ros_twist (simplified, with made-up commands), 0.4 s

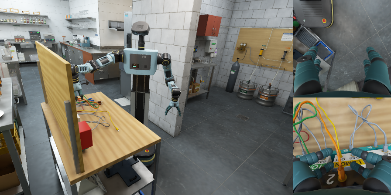R 588 -387 1058, -6 8 -99, 83 55 -1, 36, tips 19 -26 111, 19 26 111, -19 26 111, -19 -26 111. L 272 339 834, 0 0 -100, 0 100 0, 112, tips 19 66 131, 19 -66 131, -19 -66 131, -19 66 131. Base. Camera 1600 129 1540, -92 -3 -39, -6 100 5

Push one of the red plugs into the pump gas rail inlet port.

right_twist: {linear: {x: -0.078, y: 0.063, z: 0.063}, angular: {x: -0.16, y: -0.32, z: -0.07}}
right_gripper: {position: 0.036}
right_thumb: {thumb_x: 0.000, thumb_y: 0.000, thumb_z: 0.000}
right_index: {index_x: 0.000, index_y: 0.000, index_z: 0.000}
right_middle: {middle_x: 0.000, middle_y: 0.000, middle_z: 0.000}
right_ring: {ring_x: 0.000, ring_y: 0.000, ring_z: 0.000}
left_twist: {linear: {x: 0.000, y: 0.000, z: 0.000}, angular: {x: 0.00, y: 0.00, z: 0.00}}
left_gripper: {position: 0.112}
left_thumb: {thumb_x: 0.000, thumb_y: 0.000, thumb_z: 0.000}
left_index: {index_x: 0.000, index_y: 0.000, index_z: 0.000}
left_middle: {middle_x: 0.000, middle_y: 0.000, middle_z: 0.000}
left_ring: {ring_x: 0.000, ring_y: 0.000, ring_z: 0.000}
cmd_vel: {linear: {x: 0.000, y: 0.000}, angular: {z: 0.000}}
